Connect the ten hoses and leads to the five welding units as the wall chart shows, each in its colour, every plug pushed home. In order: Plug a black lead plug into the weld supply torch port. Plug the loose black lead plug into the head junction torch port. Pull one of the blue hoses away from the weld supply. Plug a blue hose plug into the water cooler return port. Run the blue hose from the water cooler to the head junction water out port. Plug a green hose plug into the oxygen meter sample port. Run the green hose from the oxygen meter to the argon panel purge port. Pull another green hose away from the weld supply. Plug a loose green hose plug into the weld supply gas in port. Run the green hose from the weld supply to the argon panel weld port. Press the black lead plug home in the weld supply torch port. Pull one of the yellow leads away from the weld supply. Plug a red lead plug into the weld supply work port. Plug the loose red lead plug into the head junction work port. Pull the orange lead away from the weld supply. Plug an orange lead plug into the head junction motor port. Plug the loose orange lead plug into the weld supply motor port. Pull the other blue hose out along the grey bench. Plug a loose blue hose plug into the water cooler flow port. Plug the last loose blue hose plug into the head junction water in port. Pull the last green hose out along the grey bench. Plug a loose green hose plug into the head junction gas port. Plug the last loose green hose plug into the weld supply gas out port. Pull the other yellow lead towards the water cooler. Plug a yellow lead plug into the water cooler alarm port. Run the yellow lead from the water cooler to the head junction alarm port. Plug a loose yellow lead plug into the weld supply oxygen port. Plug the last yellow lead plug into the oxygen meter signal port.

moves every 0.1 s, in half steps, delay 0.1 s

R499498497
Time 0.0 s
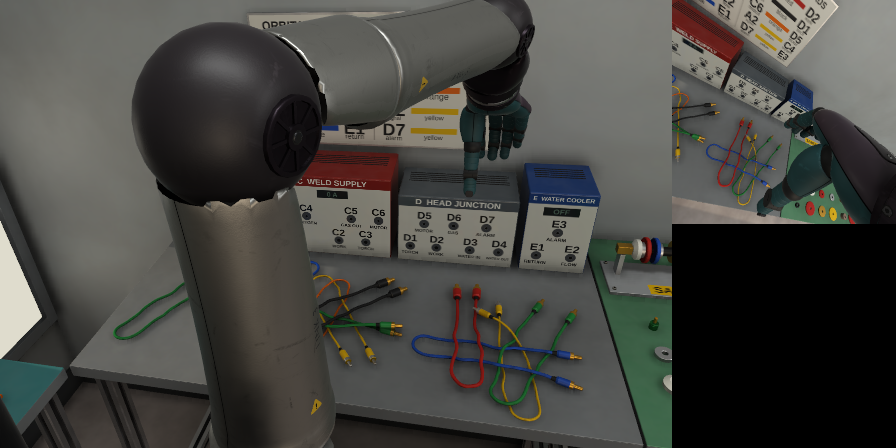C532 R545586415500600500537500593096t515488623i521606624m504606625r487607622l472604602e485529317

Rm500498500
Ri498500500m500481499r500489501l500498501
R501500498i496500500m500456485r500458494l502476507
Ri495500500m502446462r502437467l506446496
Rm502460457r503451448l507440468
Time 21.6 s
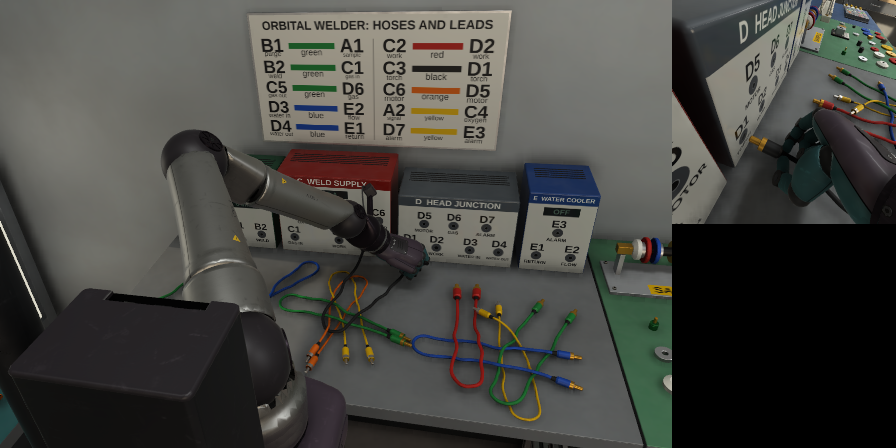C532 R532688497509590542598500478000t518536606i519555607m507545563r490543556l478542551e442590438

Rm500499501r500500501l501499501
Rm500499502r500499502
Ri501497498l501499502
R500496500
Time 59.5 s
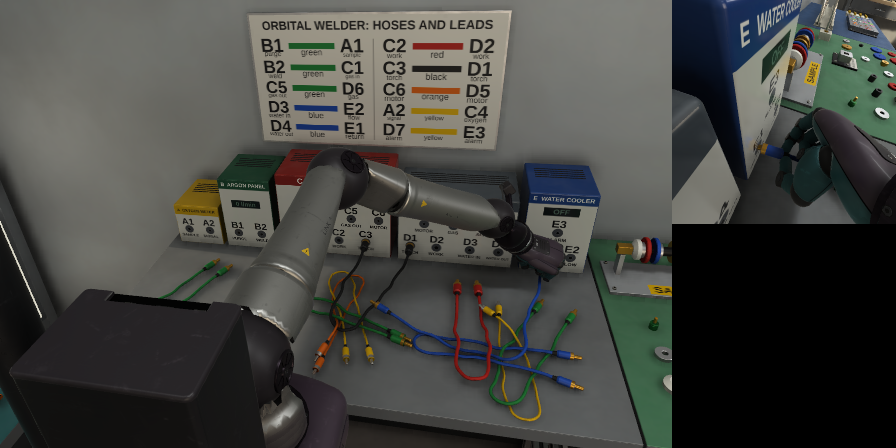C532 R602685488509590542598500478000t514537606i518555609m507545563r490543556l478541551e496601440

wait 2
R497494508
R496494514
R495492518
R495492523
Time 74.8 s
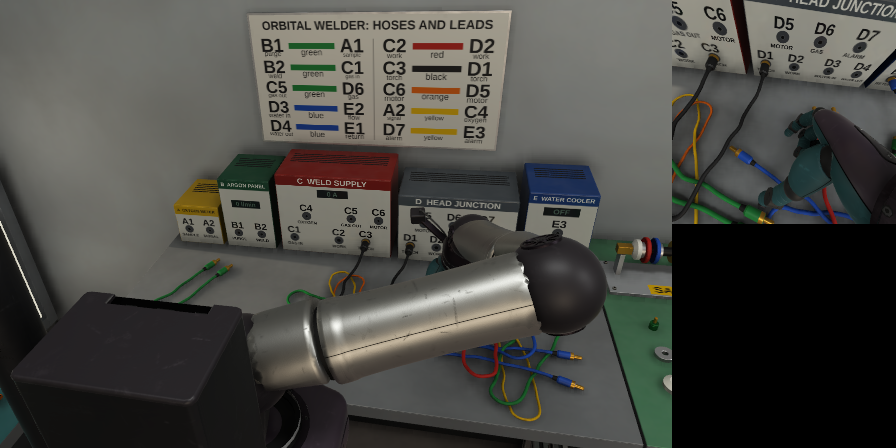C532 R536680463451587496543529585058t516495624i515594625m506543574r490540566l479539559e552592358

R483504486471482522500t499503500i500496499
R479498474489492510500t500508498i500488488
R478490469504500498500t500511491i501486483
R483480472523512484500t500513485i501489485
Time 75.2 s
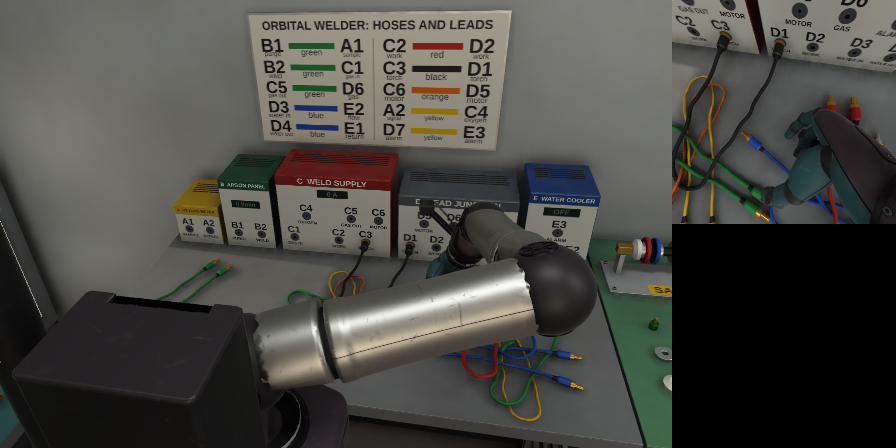C532 R534681461442579479532546583045t515503623i515583618m506543574r490540566l479539559e553599364

R488472478536520474500t501510485i502490493e479430429
R489466483545526467500t501511491i501491499e465404436
R492466487549526465500t501511496i500495500e444366473
R489468491545522472500t500500499e428350515
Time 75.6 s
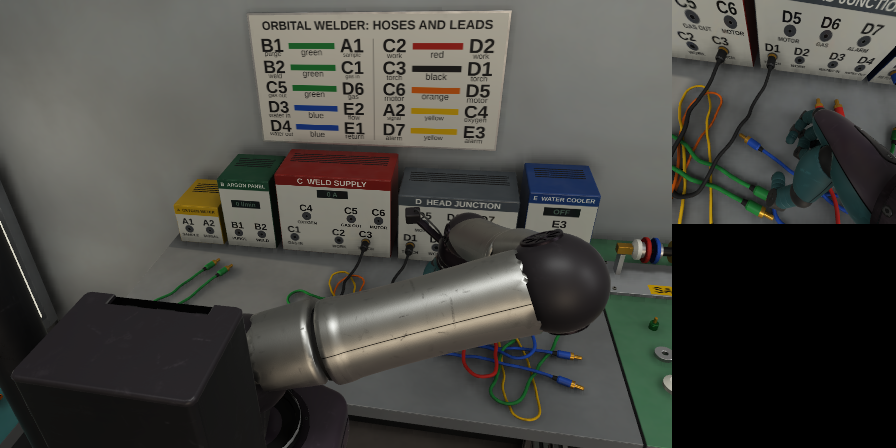C532 R533677458454589500546524585023t516519608i517571608m506543574r490540566l479539559e550589355

R483476489534514481500t500498499i500499500e442390519
R482482491524508489500t500501499e480466487
R490488493515504495500e504508472
Rt501504500e509518475
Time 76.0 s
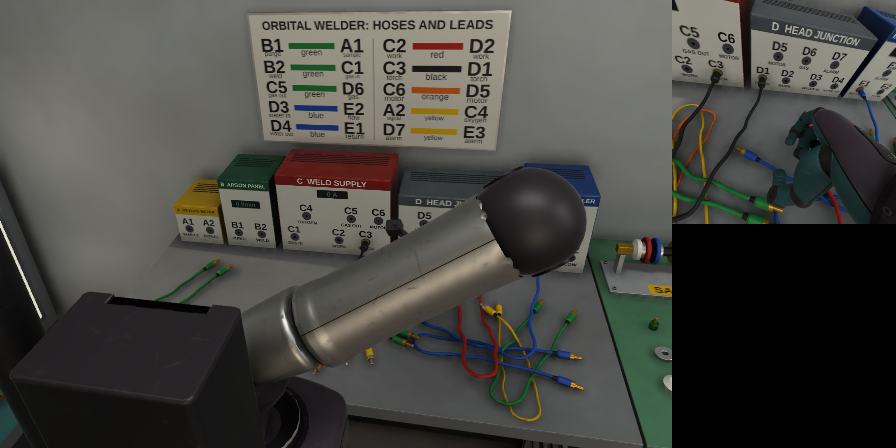C532 R532674458465592520555503584021t516521606i517569608m506543574r490540566l479539559e542571355

Rt500501500i500499500
Rt500503500i500497499m500500498r500500498l500500499
Rt500501500i500501500m500500501r500499500l501500500
Ri500501500m500500501r500500501
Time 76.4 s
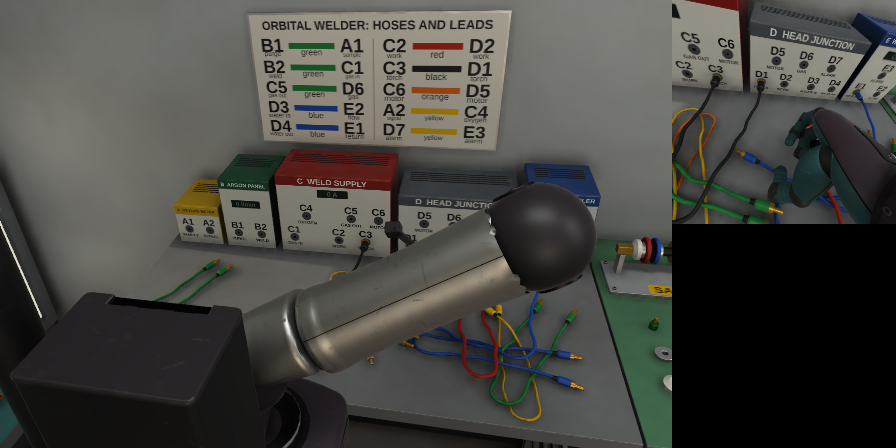C532 R532674458466591523556500583016t517524606i517568607m506543573r490540565l478539559e543573352

R497500498497500501500t501504500i501495500r500500501l500500501
R496506499492502504500i501495500
R494510501488504507500t501504500i501495500e472452558
R493514503486506510500t500503500i500497500e476462558
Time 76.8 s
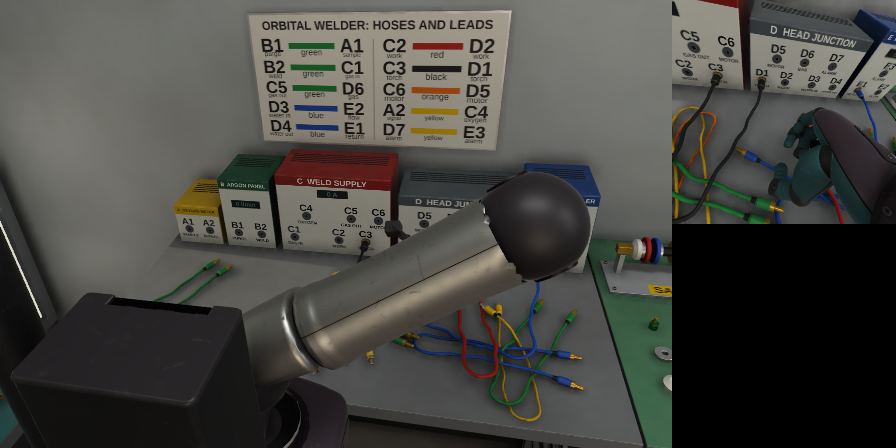C532 R532674458465591521556503583011t517528606i518565608m506543574r490540566l478539560e542571354

R492522502488508507500e507510522
R494526506496512502500t500502500e536556485
R493528507501516498500t500499500i500499500
R493528510506516494500t500501500
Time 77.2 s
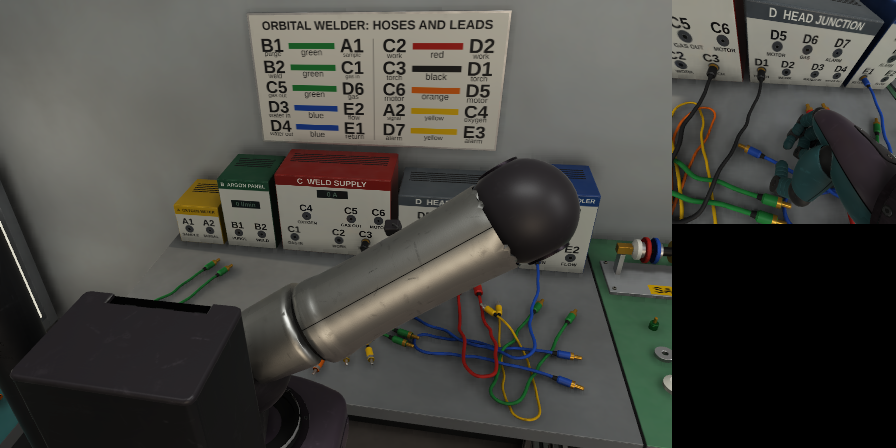C532 R530678458462591517559509580007t517531606i518562608m506543574r490540566l478539560e542570359

R490530515511512490500t500501499i500498499r500500499
R489524517515508488500t500502500i499500500
Ri500501500
R496504507i500501500
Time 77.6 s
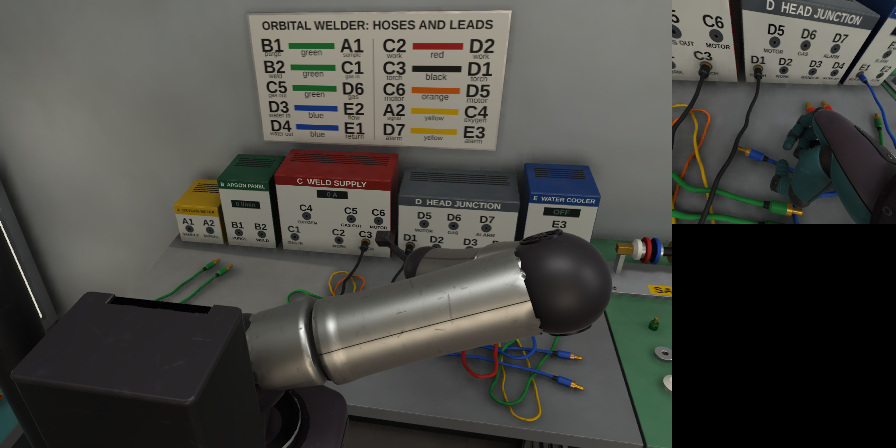C532 R529683461467591524565503576006t517532606i518562608m506543574r490540566l478539560e550588353

hold
R497500501r500500501
hold
hold
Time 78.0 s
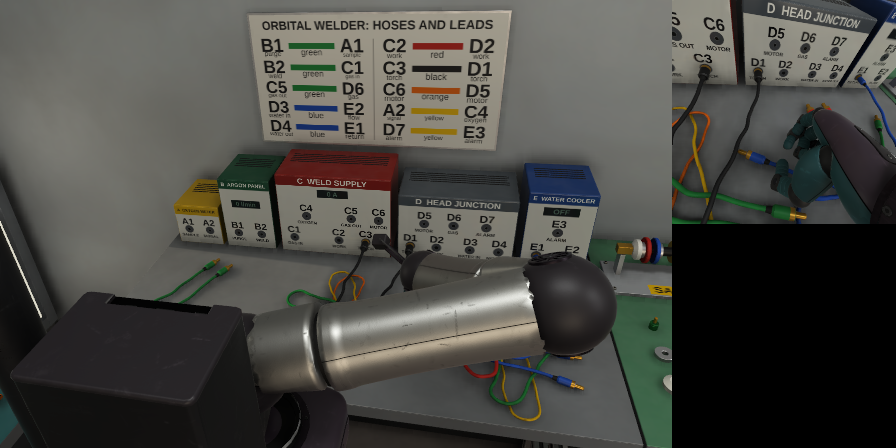C532 R529683461469591526565500576006t517532606i518562607m506543574r490540566l478539560e552593352

R489512505
R482526512
R477542516500498500500
R477550516
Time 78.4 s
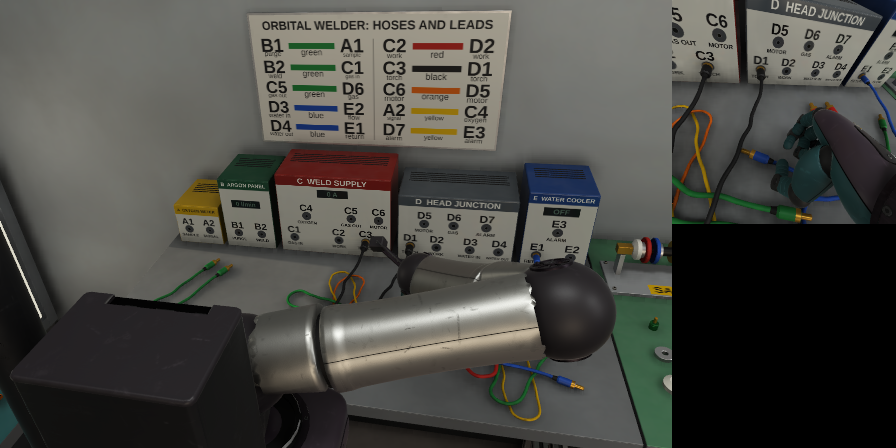C532 R528686463469591526565500576006t517532606i518562607m506543574r490540566l478539560e552596353

R482550512
R488544507
R494530501501500498500
hold
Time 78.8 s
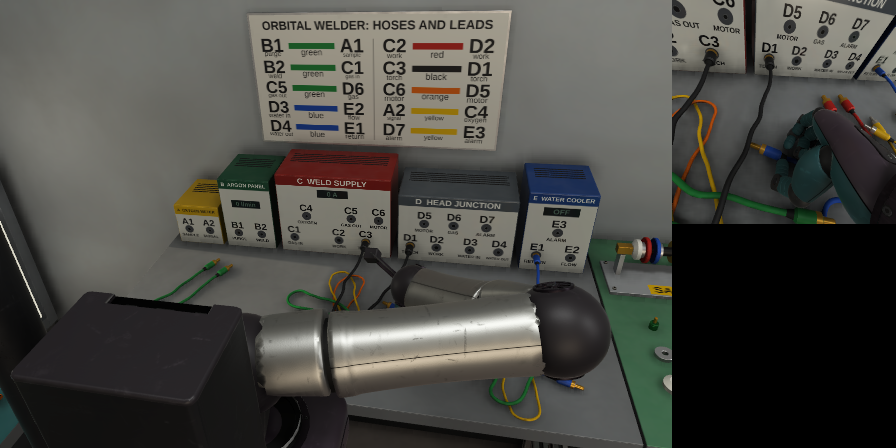C532 R525693465469591526564500576006t517532606i518562607m506543574r490540566l478539560e555605356

hold
Rt500504500i500496500
hold
Ri500496501
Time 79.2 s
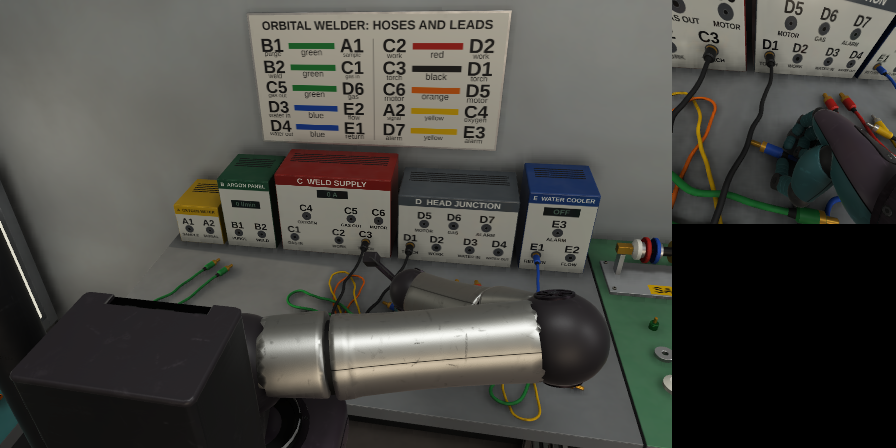C532 R525694465469591526564500576003t518534606i518561607m506543574r490540566l478539560e555608355

Ri500496501
Rt499501501i500496501
Rt499502500i500495500
Rt499499499i500499499r500500499
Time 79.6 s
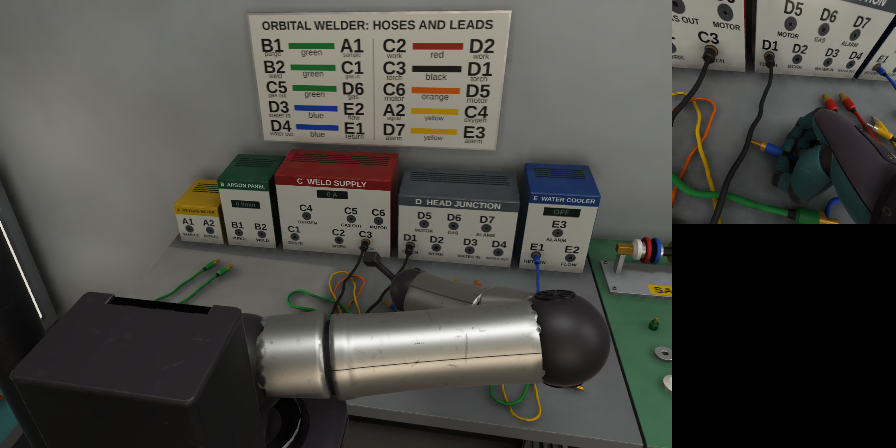C532 R525694465469591527564499576000t518536606i518557608m506543574r490540566l478539560e555608355

Rt500501498i501497498m500500498r500500497l501500498
Rt500504498i501495498m500500497
R498498499i501495498m500500497r500500497l501500497
R499494497m500500497r500500497
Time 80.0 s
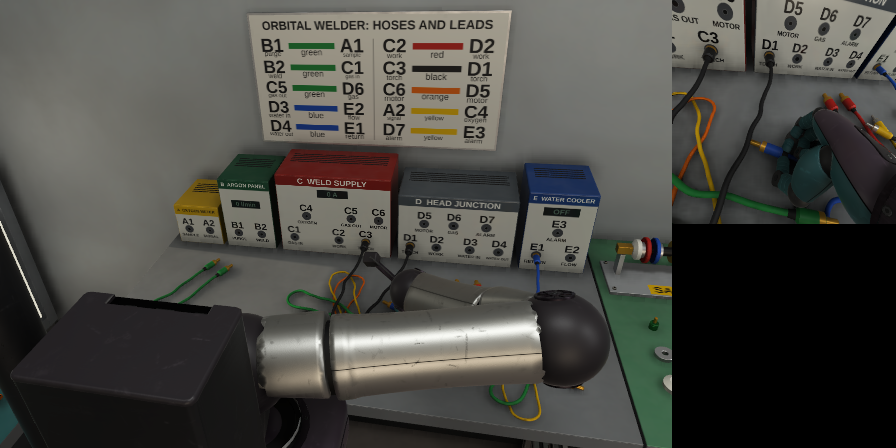C532 R525694465469591527565499576000t518536606i519556607m506543572r490540564l479539558e555608355

R505484492m500500497r500500497l501500498
R512474486m500500497r500500497l500500498e494460487
R512466486t500502499i500498499m500500497r500500497l500500498
R508462491r500501498l500501498
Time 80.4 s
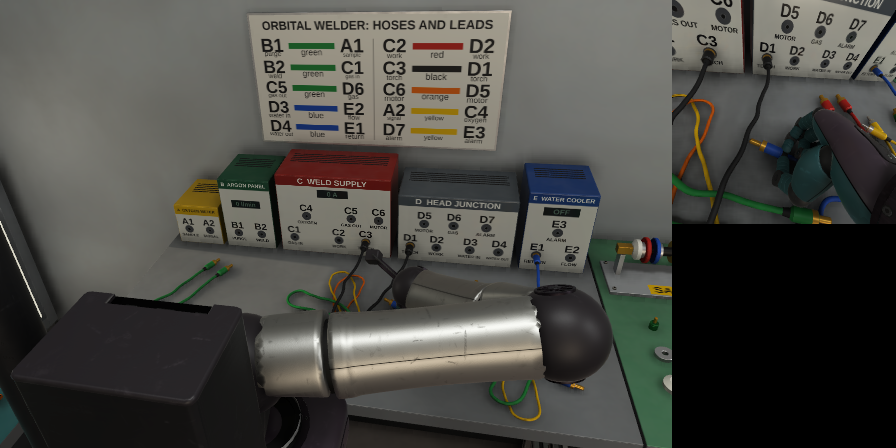C532 R527692464469591527565500576000t518536606i519555607m506544568r490540560l479540555e554606354

R502470497r500502500l500501499
R499482497
hold
hold
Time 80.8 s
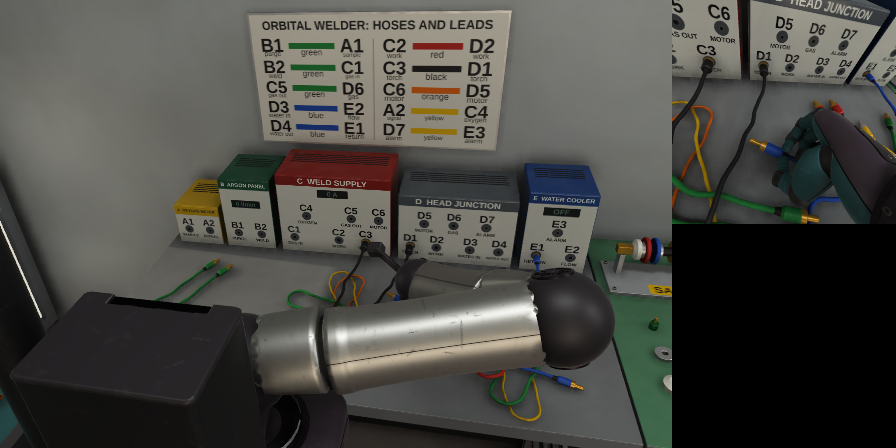C532 R527688463469591526564500576000t518536606i519556607m506544567r490542560l479541554e553599354

hold
Rm500500501l500500501
hold
R494498487500494500500t500503499i500497499
R485498464500482500500
R476498434500468500500m500501499l500500499
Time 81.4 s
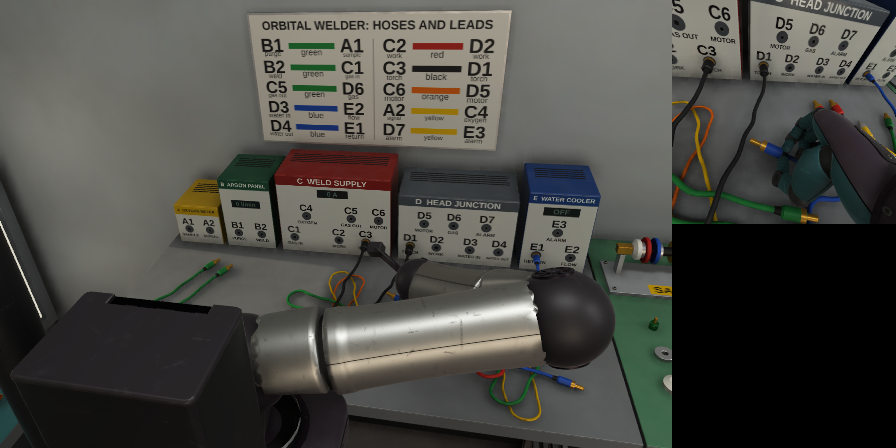C532 R527688463469591526564500577000t518536606i519556608m506543568r490542560l478541555e553599353

R468498410500456500500r499500499
R461498395500450500500
R459498387500446500500t501504498i501496498m500500499
R467498383499446502500t501505498i501495498m500500498r500501498l501501499
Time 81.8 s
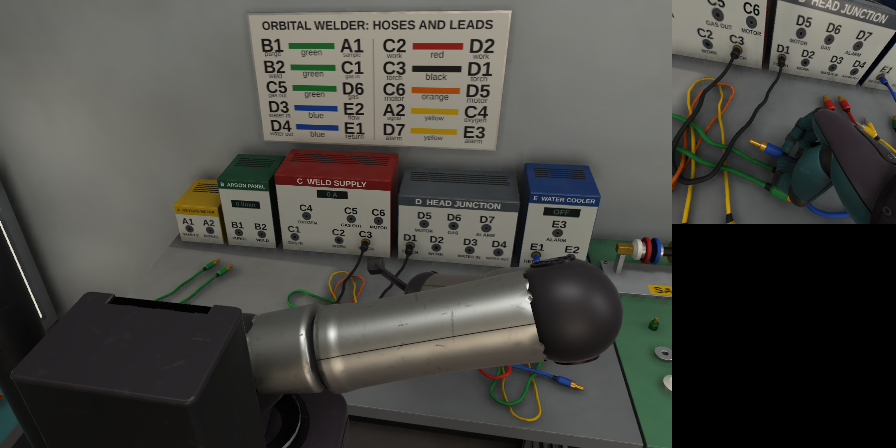C532 R523688450465592519547500588000t518536606i519555608m506544567r490542559l478541554e550589347

R479498379499446502500t500506497i501495497m500500498l501501498e445392504
R499496377499450502500i501494497m500501498r500501498l500501498e445402514
R515498376499454502500t500507496r500501498e450416522
R530498378499458502500i501493496m500500499e456428531
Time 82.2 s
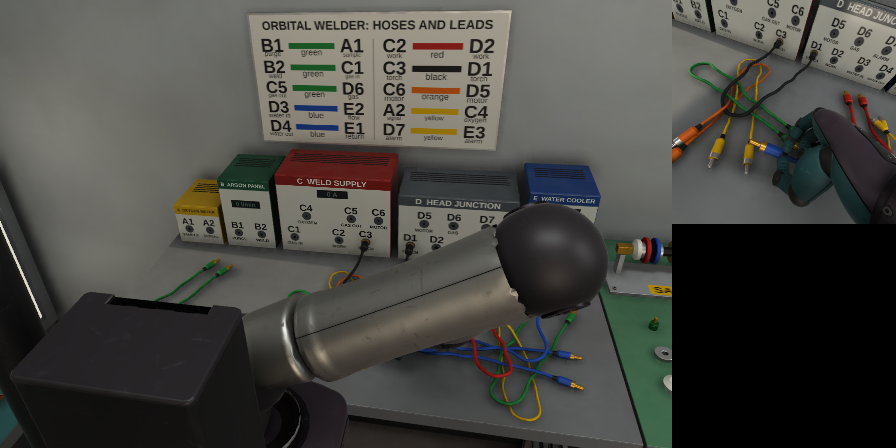C532 R519688431461592508519499598000t517536606i519555608m506545564r490543557l478542552e542573345

R537498381499458502500m500500499e464444536
R544490385499462502500e467452536
R547476392499470502500e465454532
R549450418500486500500
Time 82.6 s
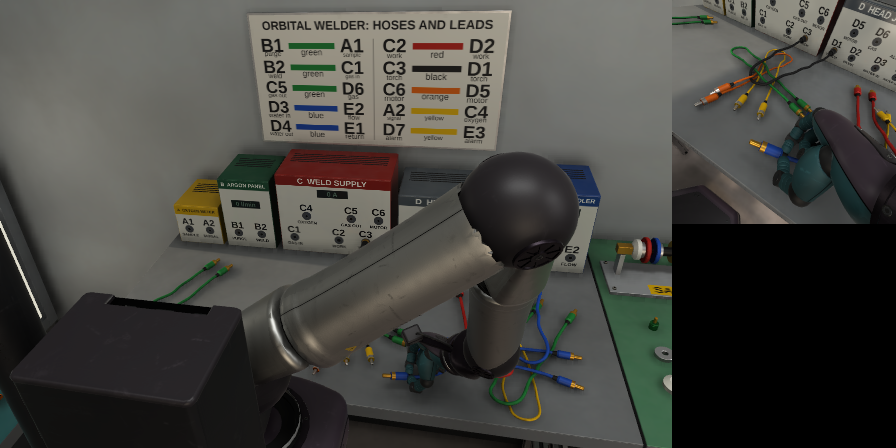C532 R524688412459591499497500600000t517536606i519555607m506545563r490543556l478542551e536563349

R548422455500504500500
R545408486500518500500
R537412505497524501500
R525432509499520502500t501506497i501495497e448456502
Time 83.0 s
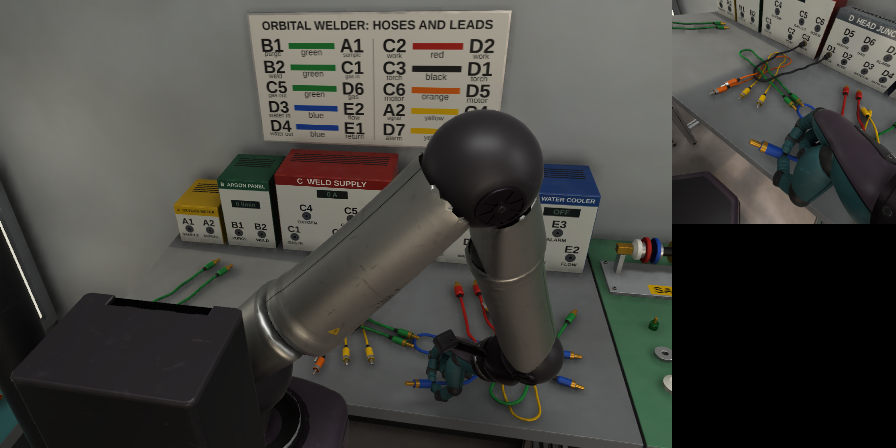C532 R532677402460591498495499600000t517536606i519554607m506545563r490543556l478542551e527553351

R513458506t501504499i501497499e471474497
R506480502500506500500t501503499m500500501r500499501
Rm500499502l501499501
Rr500499502
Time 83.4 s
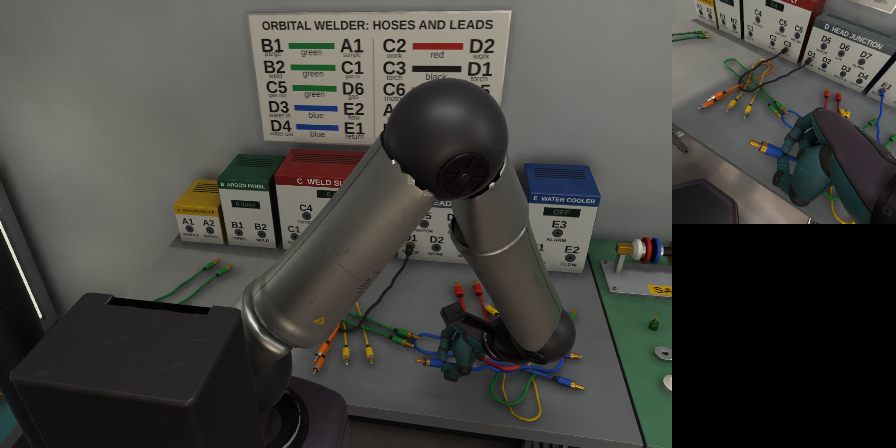C532 R535669403459591501503500600000t517536607i519555608m506545563r490543556l478542551e521548352

Rm500500502l501499501
hold
hold
R512492486500498500500
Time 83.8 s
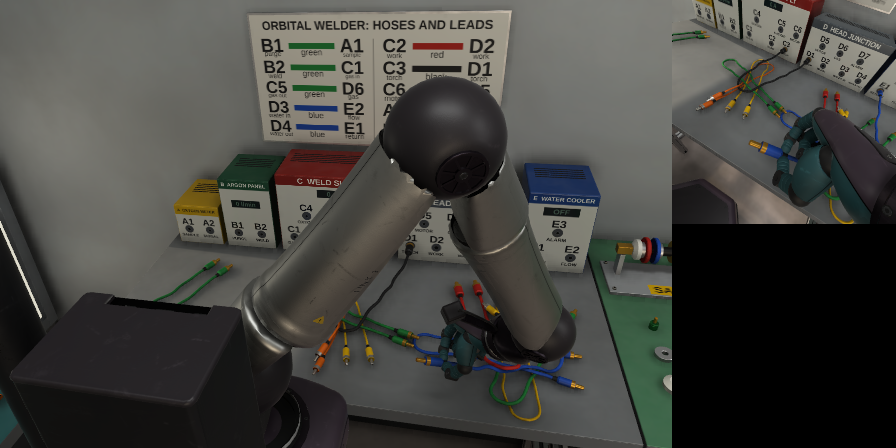C532 R536669403459591501504500600000t517536607i519555608m506545566r490542558l479541553e520548352

R525484469500494500500
R543472449500492500500
R556462441
R565450452500510500500e484490485
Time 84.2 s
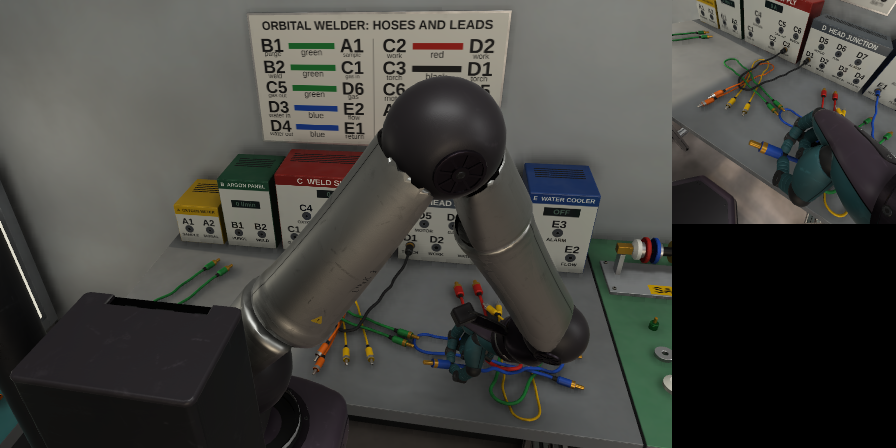C532 R539667400459591501501500600000t517536607i519555608m506545566r490542558l479540553e520547351

R569440468500528500500e473482487
R566434491500546500500e459474493
R562434507500554500500e454470501
R548444515500550500500e459474504
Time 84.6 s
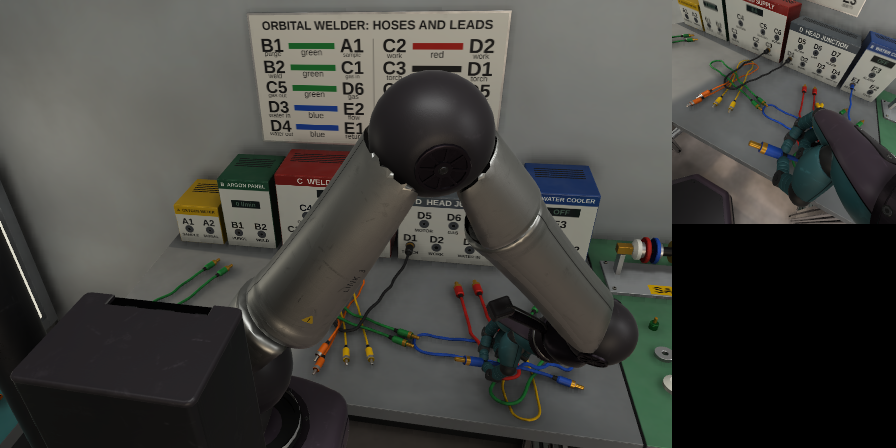C532 R550658394460591505512500599000t517536607i519555608m506545566r490542558l479540553e516545349

R536458514500540500500
R521474509500526500500
hold
hold
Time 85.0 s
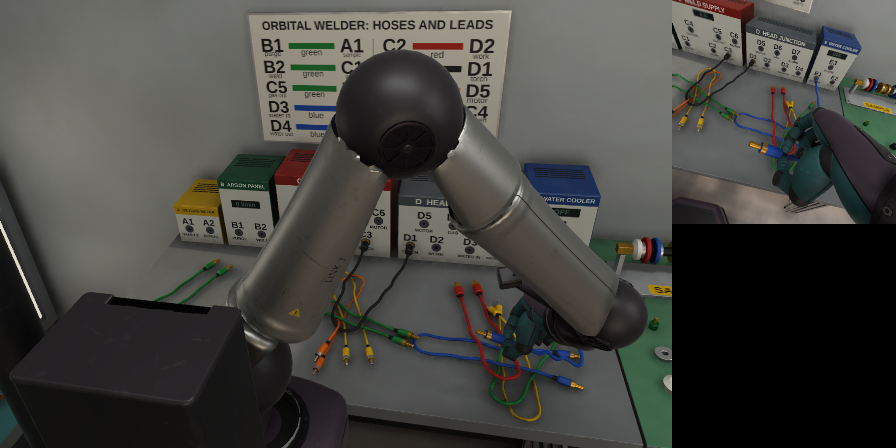C532 R557651397462591515536500593000t517536607i519555608m506545566r490542558l479540553e511541350

R500498500
hold
hold
R500530500502506501500
R502562501502514504500
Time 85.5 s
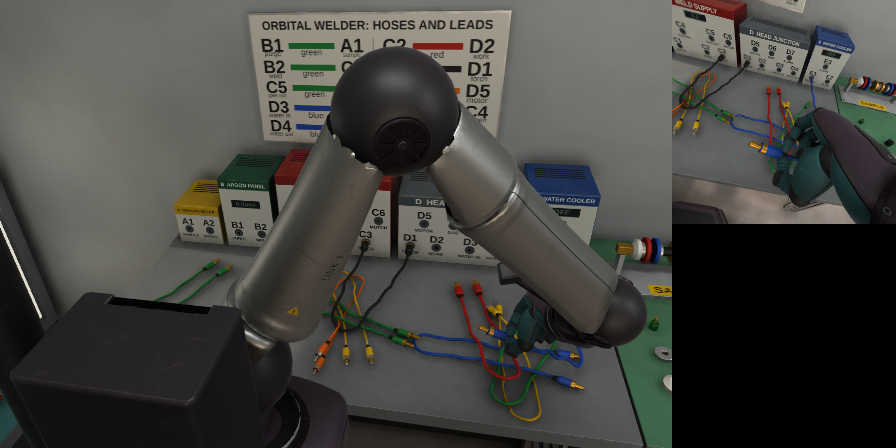C532 R557650397462591515538500593000t517536607i519555608m506545566r490542558l479540553e510541350

R506598509505526511500e568548477
R511614524507536512500e581562474
R518598560508544513500t501505498i500496498e576562483
R526568596508550513500t501505497m500500499r500501499l500501500e560550499
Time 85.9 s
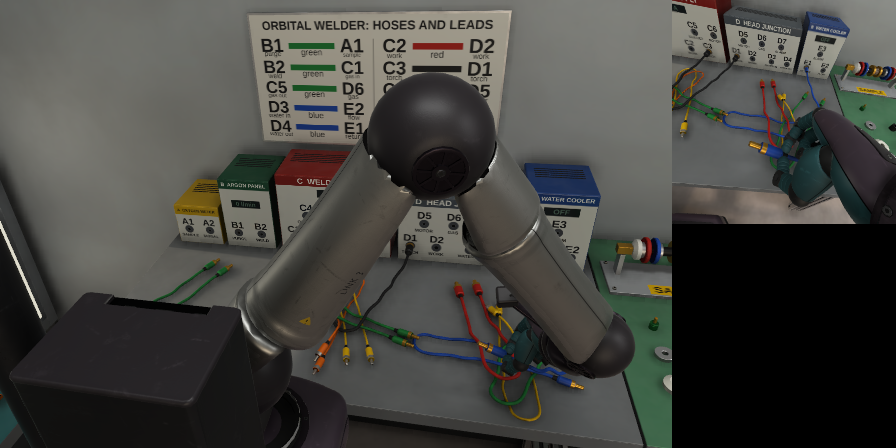C532 R559663398460589522548500588000t517536607i519555608m506545566r490542558l479540553e519547347

R531534623510554511500t501506497i501495497m500500498l500501499e546538511
R534514635511556509500t501507497i501494497r500501498e537532512
R530502625509552508500t501507496m500500498e532528506
R525498612507548504500t501508496i501493496l500500499e529528503
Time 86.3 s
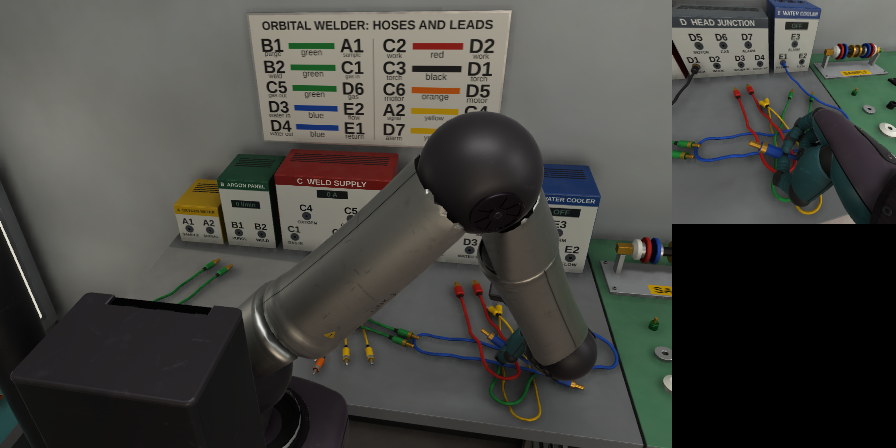C532 R564671416463585538571500571000t517536606i519555608m506545564r490543557l478541552e528554348

R521498600505544503500e522518524
R518498596502542504500e506500578
R520498597499542502500
R523498599498544499500
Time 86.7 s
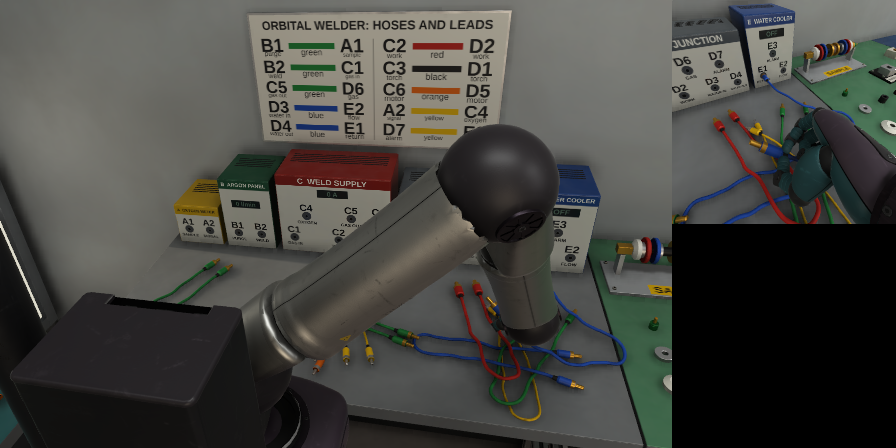C532 R568671434471582549586500551000t517537606i519554608m506545563r490543556l478541551e532558352

R526496606496546495500
R529494610494548494500
R530492615492548495500
R530490615492546495500e395512685
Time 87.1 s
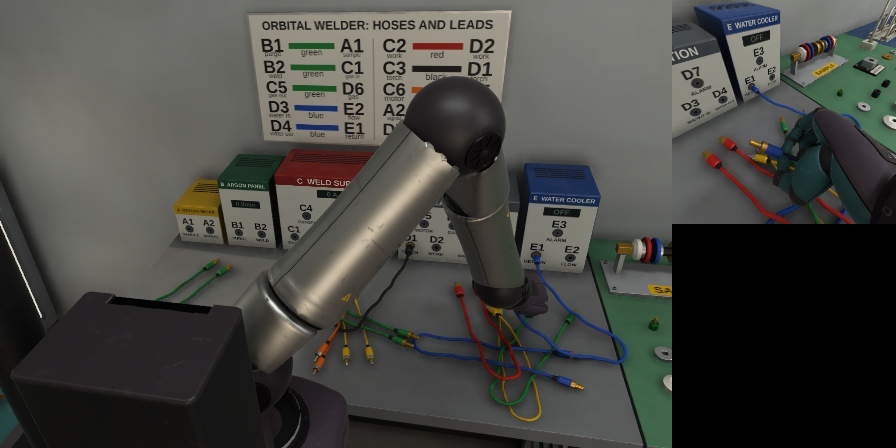C532 R572672450483583553596501529000t517537606i519554608m506545563r490543556l478541551e526555379

R528492614491544496500e383528682
R528504614488544497500e366558690
R527522616488544497500
R521548610488540497500
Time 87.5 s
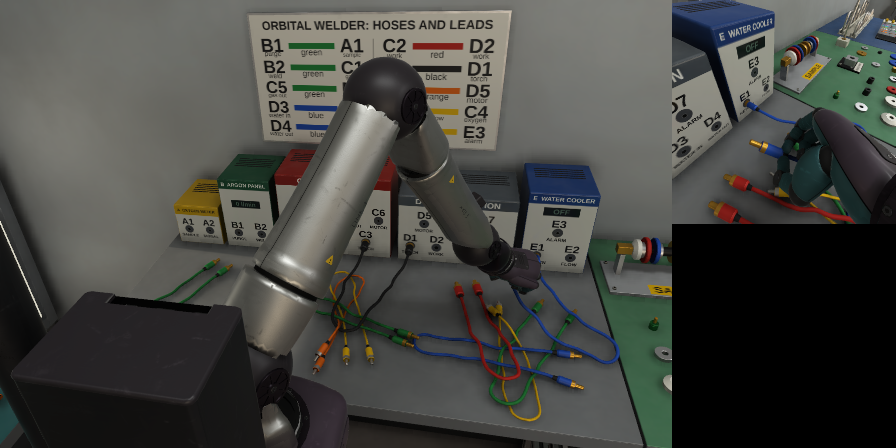C532 R578673467497587550600502504000t517537606i519554608m506545563r490543556l478541551e510559408

R513578590491536496500
R509584570492528497500
R509568563
R509540552498508496500
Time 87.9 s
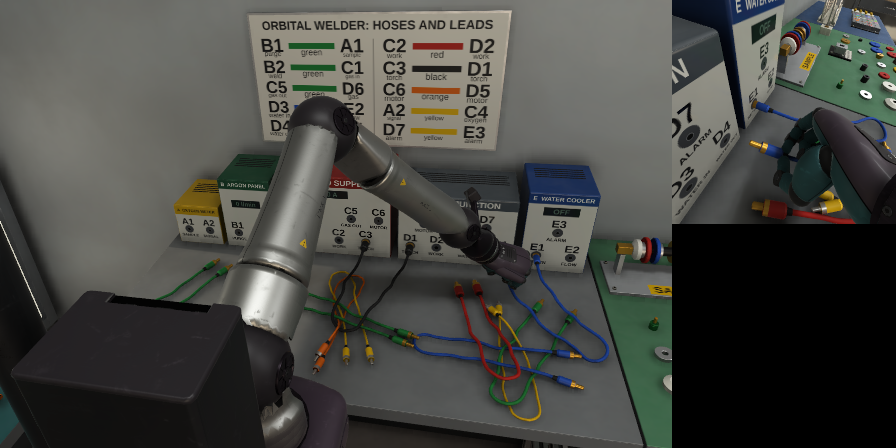C532 R582685481506590544598501483000t517537606i519554608m506545563r490543556l478541551e490581435

R505518532
R502506516t501505498i501495498
Rt501503499i500497499
Rm500500502r500500501l501500501
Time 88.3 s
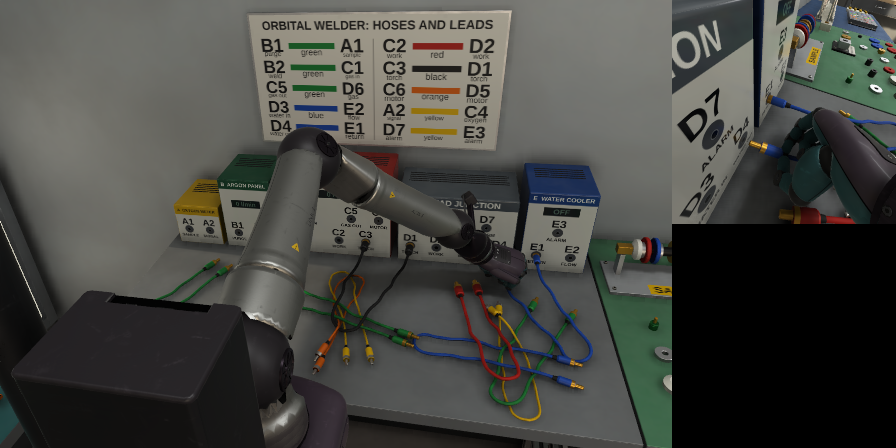C532 R583690488509590542598500479000t517537606i519554608m506545563r490543556l478541551e485592440

Rt501504498r500499502l501500502
Ri501496498
hold
hold
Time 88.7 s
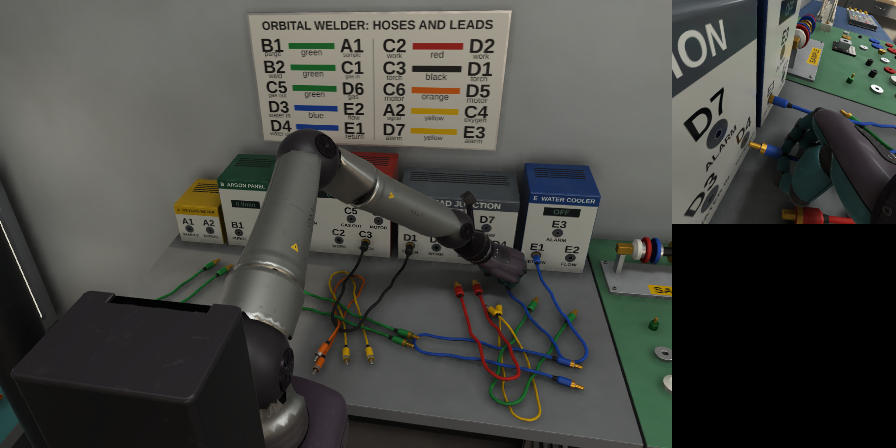C532 R583690488509590542598499479000t516536607i519555608m506545565r490542558l479541553e485593441

R502498497
hold
R502498497
Rm500499501l500499500
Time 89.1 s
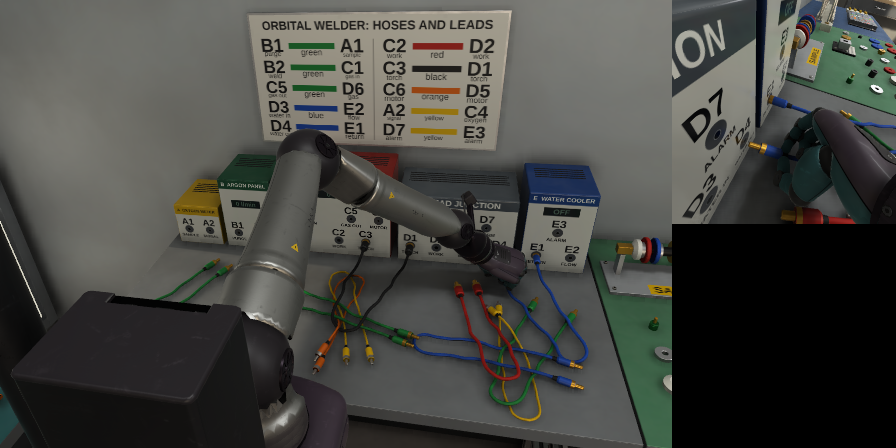C532 R583690488509590542598499479000t516536607i519555608m506545565r490542558l479541553e485593441

hold
hold
R498490499
R496484499
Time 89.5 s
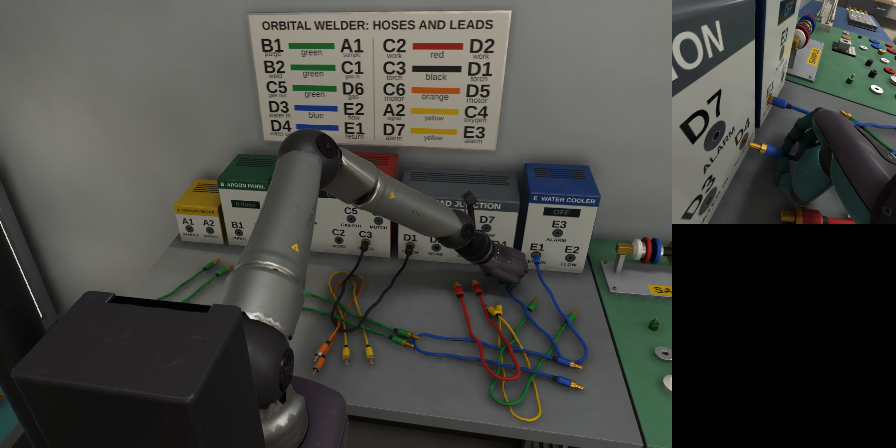C532 R583690488509590542598499479000t516536607i519555608m506544566r490542558l478540553e485593441

R496484499
hold
hold
hold
